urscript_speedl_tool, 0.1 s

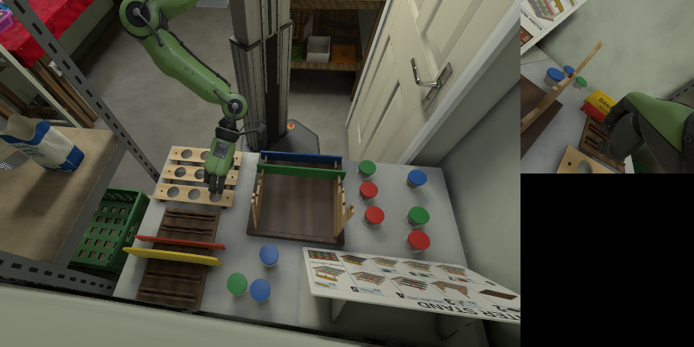R -151 626 344, -25 95 -21, -23 -27 -94, 15, tips 15 32 124, 23 62 125, 6 62 126, -10 40 65. Base. Camera 741, -5 85 52, 100 6 0

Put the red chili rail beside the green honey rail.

speedl(in_tool([-0.043, 0.037, 0.025, 0.00, 0.00, 0.00]), a=5)
rq_move(215)
set_thumb([0.000, 0.000, 0.000])
set_index([0.000, 0.000, 0.000])
set_middle([0.000, 0.000, 0.000])
set_ring([0.000, 0.000, 0.000])
set_base([0.000, 0.000, 0.00])
